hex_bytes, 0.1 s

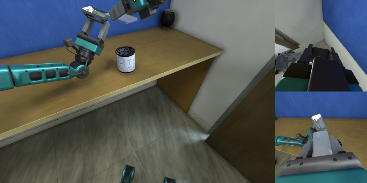R -51 96 447, -68 47 56, 63 0 77, 56. L -154 149 542, 41 -68 61, -90 -21 38, 59. Camera 371, 0 71 70, 100 0 0

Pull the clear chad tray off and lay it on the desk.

7598EA8227937D783382282F81284080280082F7A2
